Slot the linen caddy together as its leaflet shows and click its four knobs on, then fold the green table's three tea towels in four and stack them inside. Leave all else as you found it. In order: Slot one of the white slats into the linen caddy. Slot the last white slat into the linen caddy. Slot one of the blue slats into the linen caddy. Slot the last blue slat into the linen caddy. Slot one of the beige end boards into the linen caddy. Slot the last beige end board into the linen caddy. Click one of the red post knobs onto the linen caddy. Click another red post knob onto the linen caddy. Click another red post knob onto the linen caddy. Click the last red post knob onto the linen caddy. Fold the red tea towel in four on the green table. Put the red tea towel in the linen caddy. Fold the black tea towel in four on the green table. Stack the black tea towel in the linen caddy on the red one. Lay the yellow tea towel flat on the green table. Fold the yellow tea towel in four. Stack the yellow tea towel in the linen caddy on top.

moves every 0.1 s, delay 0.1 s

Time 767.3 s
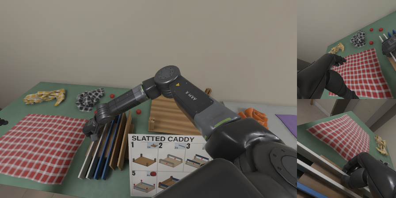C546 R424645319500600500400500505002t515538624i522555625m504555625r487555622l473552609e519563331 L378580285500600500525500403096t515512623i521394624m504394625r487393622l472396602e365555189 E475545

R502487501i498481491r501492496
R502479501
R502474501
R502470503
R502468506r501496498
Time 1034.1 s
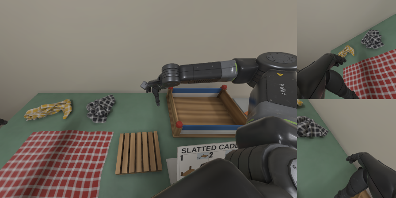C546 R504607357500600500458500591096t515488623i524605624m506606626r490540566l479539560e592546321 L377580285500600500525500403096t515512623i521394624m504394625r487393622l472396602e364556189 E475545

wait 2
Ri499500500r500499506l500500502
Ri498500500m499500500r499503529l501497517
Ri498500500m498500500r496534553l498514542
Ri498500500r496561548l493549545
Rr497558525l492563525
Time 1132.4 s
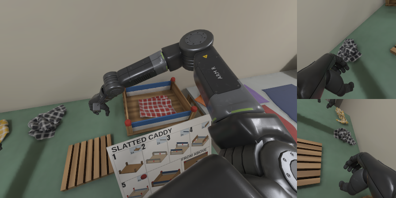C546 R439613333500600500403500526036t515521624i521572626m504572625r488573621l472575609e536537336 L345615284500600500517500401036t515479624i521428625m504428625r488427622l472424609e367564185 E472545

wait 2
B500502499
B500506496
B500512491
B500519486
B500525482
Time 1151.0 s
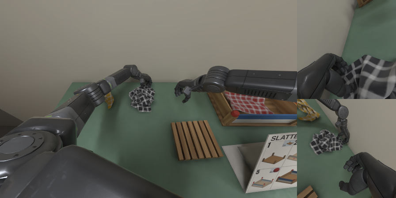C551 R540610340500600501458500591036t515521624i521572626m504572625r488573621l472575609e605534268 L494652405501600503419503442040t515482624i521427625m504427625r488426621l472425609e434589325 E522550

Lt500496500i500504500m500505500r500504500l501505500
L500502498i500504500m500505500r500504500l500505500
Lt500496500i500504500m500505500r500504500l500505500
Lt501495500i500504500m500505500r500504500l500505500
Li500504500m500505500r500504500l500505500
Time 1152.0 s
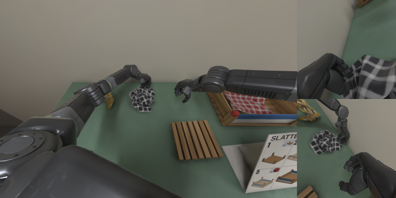C551 R540610340500600500458500591036t515521624i521572626m504572625r488573621l472575609e605534268 L494652405501600503419503442019t514475624i521439625m504443625r488439621l472441609e434589325 E522550

Lt501494500i500505500m500505500r500504500l500505500
Lt500494500i500505500m500505500r500504500l500505500
Lt500493500i500506500m500506500r500504500l501505500
Lt500492499i500506499r500505500
Lt500491499i500507498r500505500
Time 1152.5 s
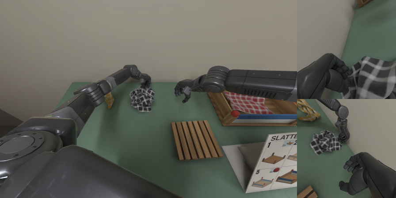C551 R540610340500600501458500591036t515521624i521572626m504572625r488573621l472575609e605534268 L494652405501600503419503442006t515469625i521446626m504451626r488446621l472450609e434589325 E522550

Lt500491499r500505500
Lt501489497i499504499m501503498r500504500
Lt502475491i498511496m501507496
Lt504463482i497518491m502511493
Lt504462480i498520490
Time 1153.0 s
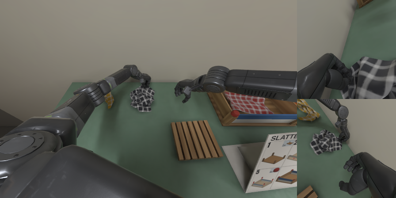C551 R540610340500600501458500591036t515521624i521572626m504572625r488573621l472575609e605534268 L494652405501600503419503442000t516465625i521451625m504452626r488452622l473452609e434589325 E522550

hold
hold
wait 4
L499497499
L498494498
L498489498
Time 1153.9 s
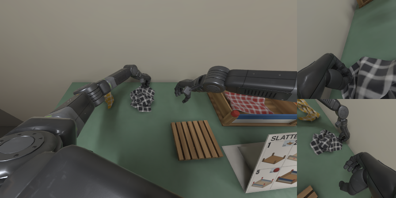C551 R540610340500600500458500591036t515521624i521572626m504572625r488573621l472575609e605534268 L494651405501600503419503442000t516462624i521450625m502454625r488453622l473452609e434589325 E522550

L499483497
L500478496t504466482
L500477495
L500477494500499500500
L500477493501499499500
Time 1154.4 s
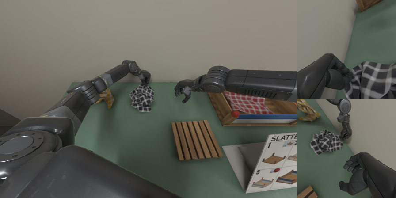C551 R540610340500600500458500591036t515521624i521572626m504572625r488573621l472575609e605534268 L493642403501600503419503442000t515461624i521450626m503455624r488453621l473452609e429587325 E522550

L499477492
L499478491501499498500
L500479490
L500482490
L500486492500500499500
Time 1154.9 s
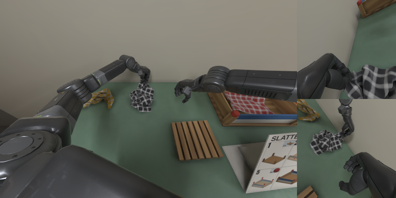C551 R540610340500600500458500591036t515521624i521572626m504572625r488573621l472575609e605534268 L493632399503600505420506441000t515461624i521450626m503455624r488453621l473452609e422584324 E522550

L500490494
L500494496
hold
hold
hold
L500494496501500500500
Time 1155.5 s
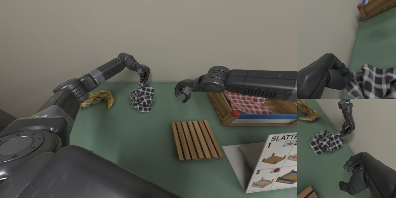C551 R540610340500600500458500591036t515521624i521572626m504572625r488573621l472575609e605534268 L493628398504600505420506441000t515461624i521450626m503455624r488453621l473452609e419583324 E522550

L500488493502499499500
L499481490502499498500
L499476487501499497500e486491497
L498472485501499497500
L498469484502499497500
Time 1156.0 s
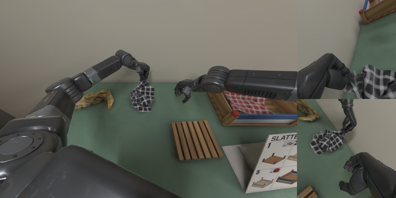C551 R540610340500600500458500591036t515521624i521572626m504572625r488573621l472575609e605534268 L492620394507599507421510440000t515461624i521450626m503455624r488453621l473452609e414581323 E522550

L498468484502499497500
L499468485502499497500
L499467484502498497500
L499468484502498497500
L498468485502499497500
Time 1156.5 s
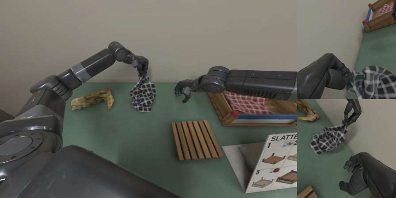C551 R540610340500600500458500591036t515521624i521572626m504572625r488573621l472575609e605534268 L491604386512599512423517438000t515461624i521450626m503455624r488453621l473452609e406576320 E522550

L498468485502499497500
L498467486502499497500
L499467486502499497500
L498468486502499497500
L498467486502499496500
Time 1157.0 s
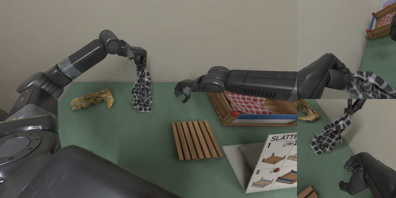C551 R540610340500600500458500591036t515521624i521572626m504572625r488573621l472575609e606534268 L490588380518597516426524437000t515460624i521449626m503455624r488453621l473452609e401571318 E522550

L498467486502499496500
L499467486503499497500e493487498
L498467487503500497500
L498467487503500497500
L498467487503499497500
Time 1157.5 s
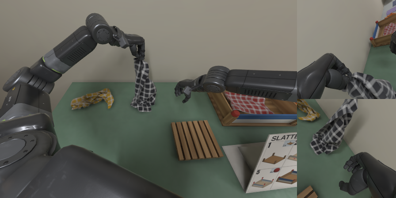C551 R540610340500600500458500591036t515521624i521572626m504572625r488573621l472575609e606534268 L489570373524595521428532438000t515460624i521449626m503455624r488453621l473452609e397565316 E522550

L498467487503499497500
L498466487503500496500
L499467487503500496500
L498466487503499497500
L498467488503499497500
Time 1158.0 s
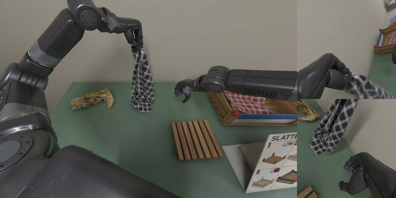C551 R540610340500600500458500591036t515521624i521572626m504572625r488573621l472575609e606534268 L488553368529592526432540439000t515460624i521449626m503455624r488453621l473452609e395561316 E522550

L498467488503500497500
L498467488503500497500
L498466488503499497500
L498466488503499496500
L498466488503500496500
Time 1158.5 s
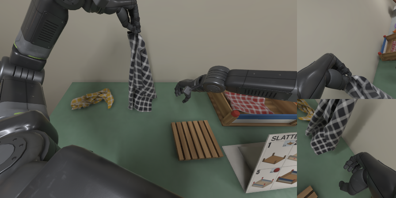C551 R540610340500600500458500591036t515521624i521572626m504572625r488573621l472575609e606534268 L486538363533589531434546440000t515460624i521449626m503455624r488453621l473452609e396556317 E522550

L498466489503500497500
L498466490503499497500
L498467490503499497500
L499469490503499497500
L498472491503499497500e503486501
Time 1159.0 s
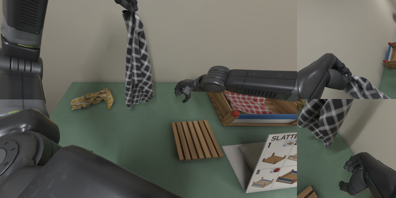C551 R540610340500600500458500591036t515521624i521572626m504572625r488573621l472575609e606534268 L485519358539585537439553442000t515460624i521449626m503455624r488453621l473452609e399550319 E522550

L499478492503500498500e502491501
L499484494502500499500e502493501
L500491496
L501495498500500499500
hold
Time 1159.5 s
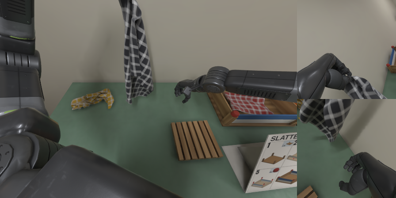C551 R540611340500600500458500591036t515521624i521572626m504572625r488573621l472575609e606534268 L484511356541582540440557443000t515460624i521449626m503455624r488453621l473452609e400546320 E522550

hold
hold
hold
hold
hold
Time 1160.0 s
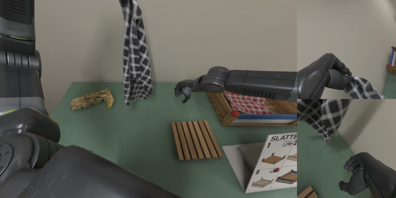C551 R540611340500600500458500591036t515521624i521572626m504572625r488573621l472575609e606534268 L484511356542582539441557443000t515460624i521449626m503455624r488453621l473452609e401546320 E522550

R501499499
hold
hold
hold
hold
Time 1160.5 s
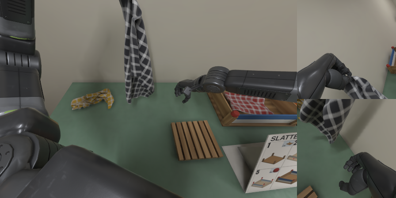C551 R540611340500600500458500591036t515521624i521572626m504572625r488573621l472575609e606535268 L484511356542582539441557443000t515460624i521449626m503455624r488453621l473452609e401546320 E522550

hold
hold
hold
hold
hold
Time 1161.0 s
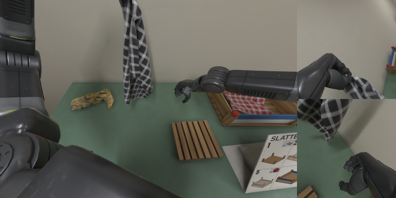C551 R540611340500600500458500591036t515521624i521572626m504572625r488573621l472575609e606535268 L484511356542582539441557443000t515460624i521449626m503455624r488453621l473452609e400546320 E522550

hold
hold
hold
hold
hold
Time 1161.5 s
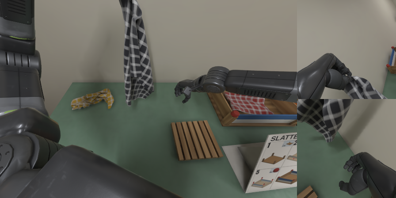C551 R540611340500600500458500591036t515521624i521572626m504572625r488573621l472575609e606535268 L484511356542582539441557443000t515460624i521449626m503455624r488453621l473452609e400546320 E522550

hold
hold
hold
hold
hold
